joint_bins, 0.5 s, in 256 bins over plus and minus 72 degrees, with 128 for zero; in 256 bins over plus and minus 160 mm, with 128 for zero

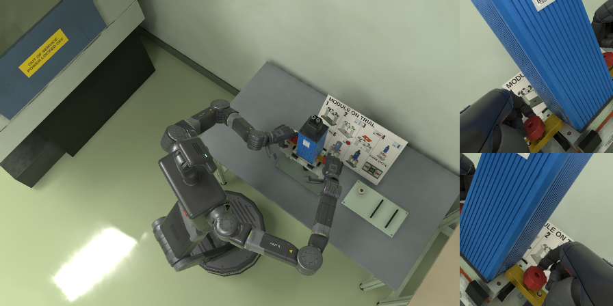R joints 89 58 -96 99 100 -26 -6, 546 -174 252, 16 32 -93, 72 60 33, 33, tips 15 15 124, 15 84 126, 6 43 74, -10 41 66, -22 39 59. L joints 56 20 -63 120 9 -95 71, 479 2 252, 34 -14 -93, -94 0 -34, 33, tips 15 -15 124, 14 -84 125, 6 -44 74, -10 -41 66, -21 -39 60. Torso joints 325. Base. Camera -1 -596 2026, 11 37 -92, 85 -51 -10

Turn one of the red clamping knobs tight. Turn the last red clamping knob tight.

128 128 128 128 128 128 128 82 128 128 128 127 124 127 128 128 128 128 128 128 128 128 128 128 128 128 128 128 128 128 81 128 128 128 129 133 128 128 128 128 128 128 128 128 128 128 128 128 128 128
